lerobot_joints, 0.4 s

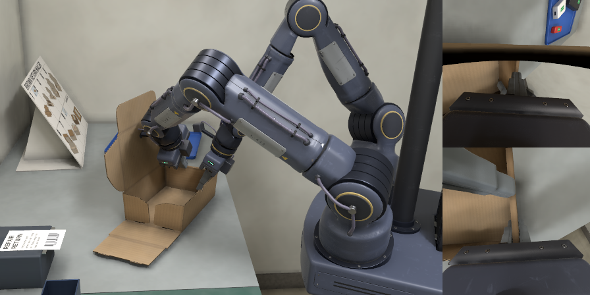R joints -41 49 -31 114 -36 6 53, 488 -89 24, 41 1 -91, 1 -100 0, 10. L joints -3 58 21 79 3 40 12, 544 -80 85, 0 -65 -76, 1 -76 65, 0. Torso joints 486. Base. Camera 20 1105 632, 31 -88 -36, -94 -34 4
{"right_j1.pos": -40.9, "right_j2.pos": 49.0, "right_j3.pos": -30.7, "right_j4.pos": 114.0, "right_j5.pos": -35.6, "right_j6.pos": 6.0, "right_j7.pos": 53.3, "right_grip.pos": 9, "left_j1.pos": -3.2, "left_j2.pos": 58.0, "left_j3.pos": 20.8, "left_j4.pos": 78.6, "left_j5.pos": 3.3, "left_j6.pos": 40.1, "left_j7.pos": 11.7, "left_grip.pos": 0, "t1.pos": 485.8, "forward.pos": 0.0, "left.pos": 0.0, "turn_left.pos": 0.0}

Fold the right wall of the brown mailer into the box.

{"right_j1.pos": -41.0, "right_j2.pos": 48.8, "right_j3.pos": -30.6, "right_j4.pos": 113.9, "right_j5.pos": -35.6, "right_j6.pos": 6.3, "right_j7.pos": 53.3, "right_grip.pos": 20, "left_j1.pos": -5.7, "left_j2.pos": 56.4, "left_j3.pos": 18.5, "left_j4.pos": 78.6, "left_j5.pos": 2.3, "left_j6.pos": 41.2, "left_j7.pos": 14.5, "left_grip.pos": 0, "t1.pos": 484.4, "forward.pos": -0.1, "left.pos": -0.2, "turn_left.pos": 0.0}
